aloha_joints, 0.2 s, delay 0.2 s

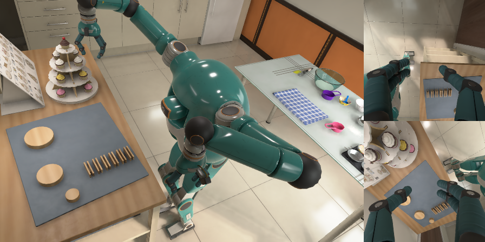R joints 113 92 -70 103 -65 109 69, 396 -352 329, 1 -1 -100, -88 48 -1, 51, tips 0 -35 146, 12 34 146, -12 34 146. L joints 93 113 -54 124 -60 102 39, 294 381 284, 0 1 -100, 100 1 0, 60, tips 0 39 145, 12 -38 147, -12 -38 146. Torso joints 470. Base. Camera 593 741 981, -41 -60 -69, -89 44 13
[1.619, 1.976, -0.946, 2.163, -1.041, 1.779, 0.689, 0.47, 0.000, 0.039, 0.145, 0.012, -0.038, 0.147, -0.012, -0.038, 0.146, 1.966, 1.607, -1.226, 1.790, -1.141, 1.900, 1.198, 0.41, 0.000, -0.035, 0.146, 0.012, 0.034, 0.146, -0.012, 0.034, 0.146, 0.470, 0.000, 0.000, 0.000]

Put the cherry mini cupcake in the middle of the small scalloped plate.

[1.619, 1.976, -0.947, 2.163, -1.042, 1.779, 0.689, 0.47, 0.000, 0.039, 0.145, 0.012, -0.038, 0.146, -0.012, -0.038, 0.146, 1.965, 1.605, -1.226, 1.789, -1.135, 1.897, 1.201, 0.41, 0.000, -0.035, 0.146, 0.012, 0.034, 0.146, -0.012, 0.034, 0.147, 0.469, 0.000, 0.000, 0.001]
